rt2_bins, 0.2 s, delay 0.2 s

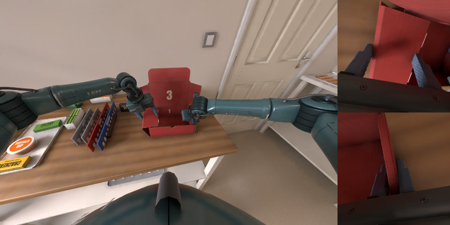R 557 -120 25, 52 0 -86, 11 -99 6, 15. L 529 100 78, 13 -29 -95, 10 -95 30, 69. Base. Head 0 42. Camera 112 0 475, 74 0 -67, 0 -100 0

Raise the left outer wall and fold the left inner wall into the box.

0 128 128 128 128 128 128 220 128 123 128 122 126 128 116 128 128 128 128 128
